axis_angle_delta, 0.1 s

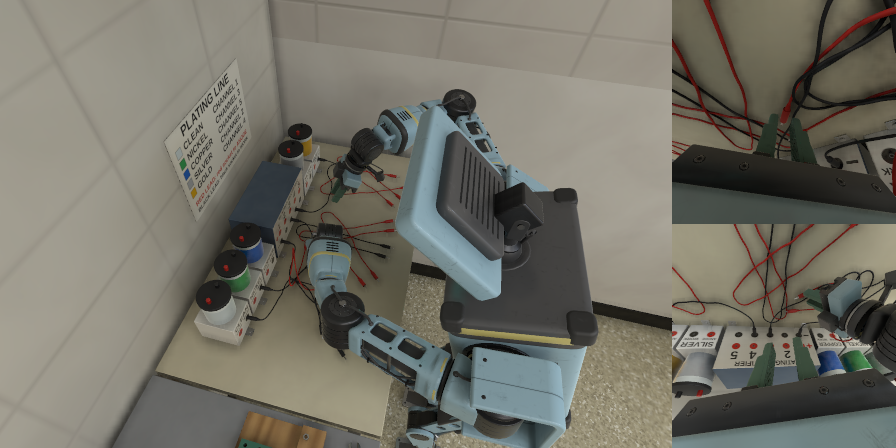R 491 -299 220, 39 15 -91, -34 94 1, 26. L 513 -206 37, 24 -35 -91, 83 56 0, 18. Base. Camera 265 535 1109, 17 -62 -77, -96 -27 1

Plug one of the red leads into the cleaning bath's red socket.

right position: 0.0 0.0 0.0
left position: 0.7 -0.5 -1.9; rotation: -0.13 -0.51 0.85 0.2
base: 0.0 0.0 0.0
